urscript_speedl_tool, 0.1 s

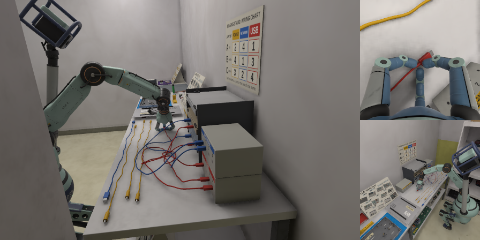R -116 442 1214, -7 87 49, 79 -26 56, 13, tips 0 -15 132, 13 7 131, -12 7 132. Base. Camera 448, -2 31 95, 100 6 0

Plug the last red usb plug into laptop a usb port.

speedl(in_tool([-0.006, -0.002, 0.010, 0.00, 0.00, 0.00]), a=5)
rq_move(238)
set_thumb([0.000, -0.039, 0.030])
set_index([0.053, 0.032, 0.044])
set_middle([-0.063, 0.032, 0.044])
set_base([0.000, 0.000, 0.00])
